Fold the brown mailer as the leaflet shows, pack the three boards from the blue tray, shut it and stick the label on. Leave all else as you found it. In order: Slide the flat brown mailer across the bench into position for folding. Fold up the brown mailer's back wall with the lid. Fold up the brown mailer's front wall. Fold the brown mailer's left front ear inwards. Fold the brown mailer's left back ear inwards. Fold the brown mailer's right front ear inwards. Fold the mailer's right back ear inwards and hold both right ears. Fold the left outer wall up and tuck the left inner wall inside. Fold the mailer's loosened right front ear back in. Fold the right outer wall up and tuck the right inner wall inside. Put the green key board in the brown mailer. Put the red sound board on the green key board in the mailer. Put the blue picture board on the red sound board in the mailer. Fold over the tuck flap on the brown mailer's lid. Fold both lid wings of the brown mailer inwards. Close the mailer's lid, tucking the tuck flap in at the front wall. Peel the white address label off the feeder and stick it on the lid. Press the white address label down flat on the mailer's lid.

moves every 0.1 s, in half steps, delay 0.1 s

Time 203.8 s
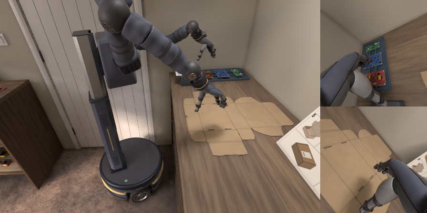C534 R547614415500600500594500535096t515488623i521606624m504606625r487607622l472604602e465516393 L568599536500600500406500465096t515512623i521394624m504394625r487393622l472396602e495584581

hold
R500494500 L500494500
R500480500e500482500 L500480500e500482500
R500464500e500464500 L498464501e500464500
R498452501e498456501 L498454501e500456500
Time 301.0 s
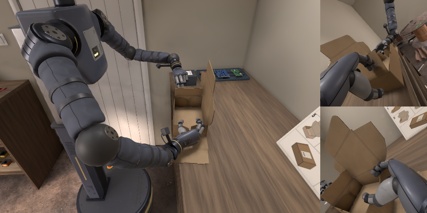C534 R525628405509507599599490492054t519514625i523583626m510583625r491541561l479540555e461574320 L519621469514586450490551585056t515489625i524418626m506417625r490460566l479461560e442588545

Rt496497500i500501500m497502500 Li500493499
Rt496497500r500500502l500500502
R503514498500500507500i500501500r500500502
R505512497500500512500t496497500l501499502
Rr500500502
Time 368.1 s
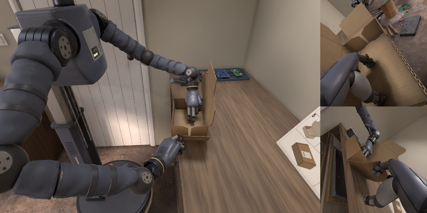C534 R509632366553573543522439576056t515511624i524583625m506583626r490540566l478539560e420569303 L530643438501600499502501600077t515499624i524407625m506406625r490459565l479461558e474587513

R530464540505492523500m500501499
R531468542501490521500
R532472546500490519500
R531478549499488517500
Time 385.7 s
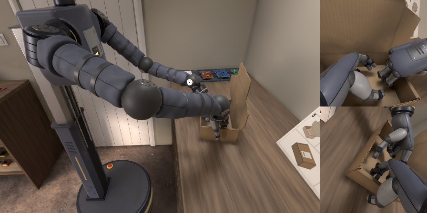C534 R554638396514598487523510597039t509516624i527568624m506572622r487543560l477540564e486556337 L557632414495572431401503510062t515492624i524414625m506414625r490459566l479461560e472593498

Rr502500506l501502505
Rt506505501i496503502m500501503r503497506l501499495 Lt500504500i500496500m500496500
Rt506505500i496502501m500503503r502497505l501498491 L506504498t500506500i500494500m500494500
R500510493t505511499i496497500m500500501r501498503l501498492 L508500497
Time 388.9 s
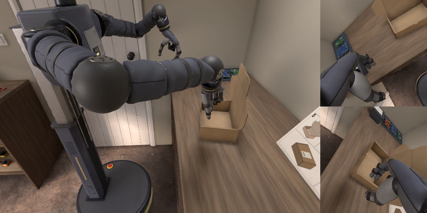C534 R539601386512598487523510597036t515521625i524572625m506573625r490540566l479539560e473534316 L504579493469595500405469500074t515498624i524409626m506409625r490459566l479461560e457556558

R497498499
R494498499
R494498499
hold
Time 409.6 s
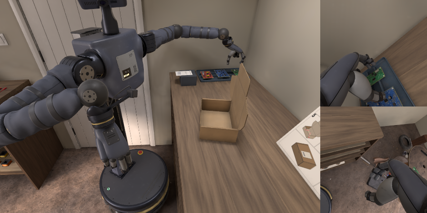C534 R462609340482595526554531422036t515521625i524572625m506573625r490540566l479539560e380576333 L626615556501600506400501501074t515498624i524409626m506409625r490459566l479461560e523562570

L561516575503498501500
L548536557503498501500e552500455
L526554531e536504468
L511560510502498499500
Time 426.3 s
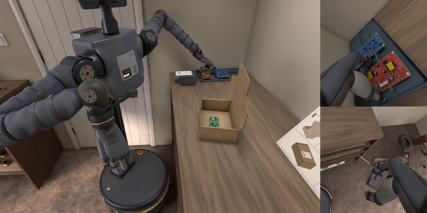C534 R462609340482595526554531422036t515521625i524572625m506573625r490540566l479539560e380576333 L579640569500600507400500499087t515502625i523399626m506401625r490460563l478461557e495540580

Lt500500499i500501499m500504500r500500503l500500502
Lt500494499i500509499m500505500
Lt500498499i500510499m500505500
Lt500497500i500504500m500505500
Li501500500m500501500
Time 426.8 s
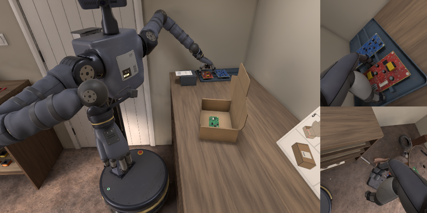C534 R462609340482595526554531422036t515521625i524572625m506573625r490540566l479539560e380576333 L579640569500600507400500499076t515499624i523409625m506407625r490460566l478461559e495540580

Lt500495500i500502500m500501500r500500498l501500499
Lr500500497l501500498
Li500502500m500501500
Lt500496500i500503500m500502500r500499498l500499498
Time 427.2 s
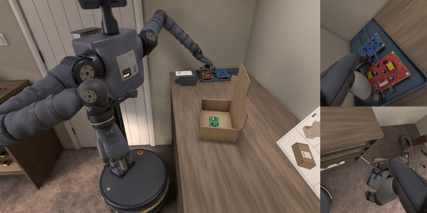C534 R462609340482595526554531422036t515521625i524572625m506573625r490540566l479539560e380576333 L579640569500600507400500499073t515496624i524409625m506408625r490460564l479461557e495540580

Lr500499498
Lm500502500
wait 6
L500484500
L500466500
L499442498
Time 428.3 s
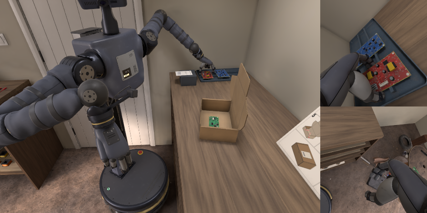C534 R462609340482595526554531422036t515521625i524572625m506573625r490540566l479539560e380576333 L579639569500600507400500499072t515496624i524409625m506409625r490459562l479460556e495539580

L499426491e481448486
L495432463500502500500
L490448431500504500500
L487468409500504500500
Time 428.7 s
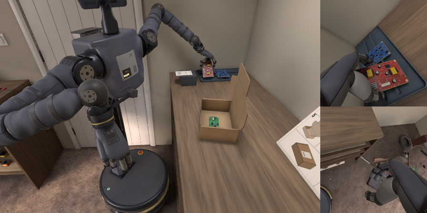C534 R462609340482595526554531422036t515521625i524572625m506573625r490540566l479539560e380576333 L578624563500600507400500500071t515496624i524409625m506410625r490459562l479460556e490530577

L487484397500504500500
L487492393501504502500
L487492393498506501500
L485490394498506501500
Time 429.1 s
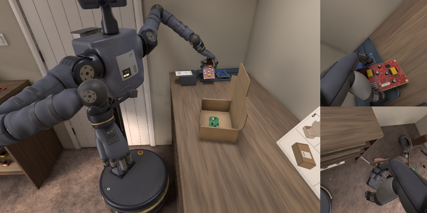C534 R462609340482595526554531422036t515521625i524572625m506573625r490540566l479539560e380576333 L575621544500600508400500502071t515496624i524409625m506410625r490459562l479460556e491533578

L485490394500504500500
L485490394500504500500
L487490393500506500500
L487492393
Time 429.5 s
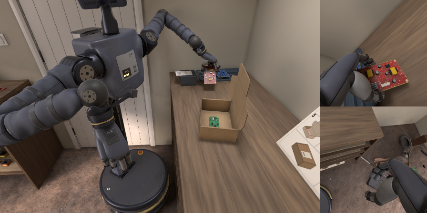C534 R462609340482595526554531422036t515521625i524572625m506573625r490540566l479539560e380576333 L572618517501600507400500507071t515496624i524409625m506410625r490459562l479460556e504545578

L487492393498504501500
L485492394498506501500
L485492394500506500500
L487494393500504500500t502496501l500500499
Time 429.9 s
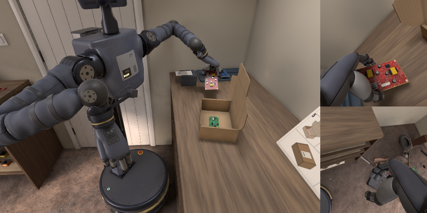C534 R462609340482595526554531422036t515521625i524572625m506573625r490540566l479539560e380576333 L569617497501600507400500510071t515496624i524409625m506410625r490459562l479460556e518559573

L486496391500504500500e588600407
L486496391500506500500e579580393
L485498394e569566385
L485500394500504500500
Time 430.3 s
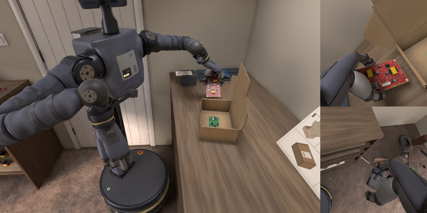C534 R463609340482595526554531422036t515521625i524572625m506573625r490540566l479539560e380576333 L565615470501600506401500514071t516496625i524409625m506410625r490459562l478460555e541584547

L484500392500506500500t499497500
L484500392500506500500m500501500e542518383
L484500392500506500500t499502499i500501500m500502500r500501504l501501504e540486392
L485500394t500500499i500503501r500501503l501501503e536464397
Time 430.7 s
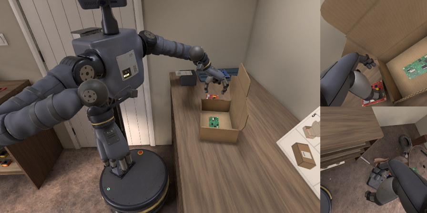C534 R462609340482595525554531422036t515521625i524572625m506573625r490540566l479539560e380576333 L562615449501600507401500517066t515492625i524412625m506410625r490459562l478460555e548590527

L485504398500504500500t500502500i500501500m500501500r500500503l500501503e529454404
L489522422500504500500t500501500m500501500e517468433
L495522463r500500501l500500501
Li500499500
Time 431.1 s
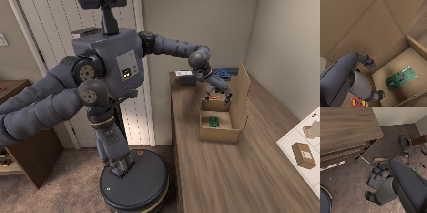C534 R462609340482595526554531422036t515521625i524572625m506573625r490540566l479539560e380576333 L559618427501600508402500520066t515494625i524413625m506412625r490460565l478461559e555582506

hold
hold
hold
L504498540500504500500t500498500i500503500m500503500
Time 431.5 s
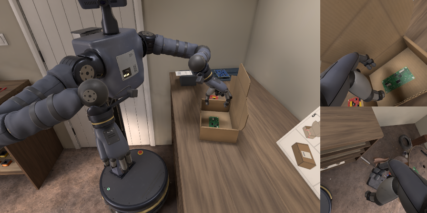C534 R462609340482595526554531422036t515521625i524572625m506573625r490540566l479539560e380576333 L559619427501600507402500520066t515494624i524412625m506412625r490460566l479461559e555582507

L509496582500508500500t500489500i500511500m500511500
L512494601500510500500t500493500i500503500m500503499
L512496601500510500500t500499500i500502500m500502500
L512498594500510500500t500497500i500504500m500504500
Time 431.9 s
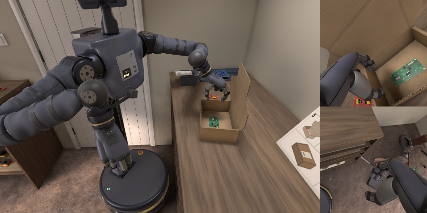C534 R462609340482595526554531422036t515521625i524572625m506573625r490540566l479539560e380576333 L561618441502600507403500525052t515487625i524420625m506420625r490460566l479461559e552581523

L511502585500510500500t500492499m500505499r500500499e457468612
L510516576501510502500t501480497i499510499m500510498r500500497l500500498
L513528565501508502500t500499500i500501500m500501500r499500500l501500500
L513540554500506500500r500500501l500500501
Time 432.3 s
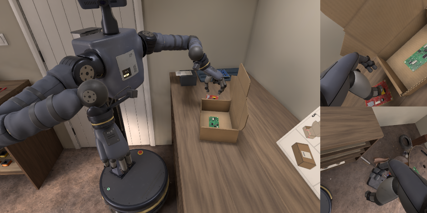C534 R462609340482595526554531422036t515521625i524572625m506573625r490540566l479539560e380576333 L564619460503600507405500532039t515479624i523424625m506424624r490460565l479461559e544576546

L512544542500504500500r500500502
L512546537500504500500
L510544534500504500500
L505526523
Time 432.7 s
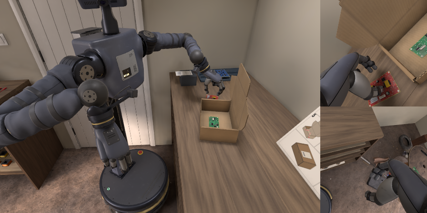C534 R462609340482595526554531422036t515521625i524572625m506573625r490540566l479539560e380576333 L566628470502600507407500536044t515483624i524423625m506423625r490460566l478461560e536574557

L503508508
hold
hold
hold
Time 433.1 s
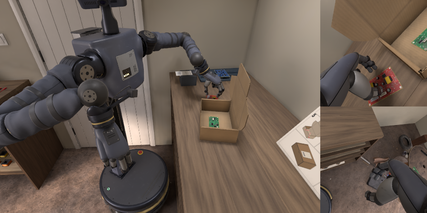C534 R462609340482595526554531422036t515521625i524572625m506573625r490540566l479539560e380576333 L567632473503600507407500537045t515483624i524423625m506423625r490460566l478461560e534574560

hold
L501510513496500500500t500508500i500492500m500492500
L502520525494500502500t500512500i500488500m500488500
L501524528493498504500t500510500i500490500m500490500
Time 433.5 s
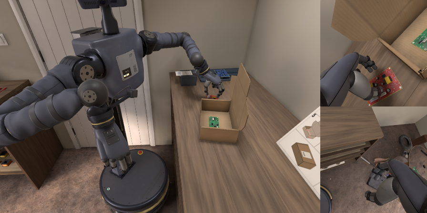C534 R462609340482595526554531422036t515521625i524572625m506573625r490540566l479539560e380576333 L567633475502600505407500537053t515487625i524419626m506419625r490460566l478461560e531572562

L501524523493498504500
L500524519
L500522514496500500500
L500518507
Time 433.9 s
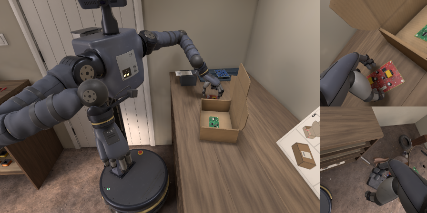C534 R462609340482595526554531422036t515521625i524572625m506573625r490540566l479539560e380576333 L567639479500600501407500536068t515494624i524412626m506412625r490460566l478461560e528571566

L502516503
L500518500
L500518500
L500512500
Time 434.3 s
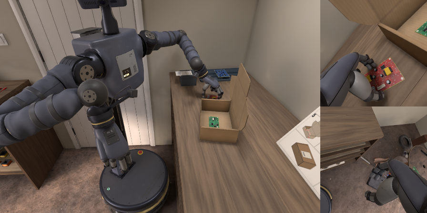C534 R462609340482595526554531422036t515521625i524572625m506573625r490540566l479539560e380576333 L567642480500600500407500536068t515495624i524412626m506412625r490460566l478461560e528571566

hold
hold
Lt500495500i500503500m500504500
Lt500488500i500511500m500512500
L500502500i500511500
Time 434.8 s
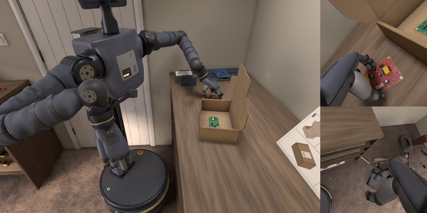C534 R462609340482595526554531422036t515521625i524572625m506573625r490540566l479539560e380576333 L567644480500600500407500536066t515494624i524412626m506412625r490460566l478461560e528572565

Lt500499500i500499500m500499500l500500499
Lt500494500i500498500m500500499r500500498l501500498
Lt501493499m500501499r500500497l501500497
Lt501491499i500503499m500506499r500500497
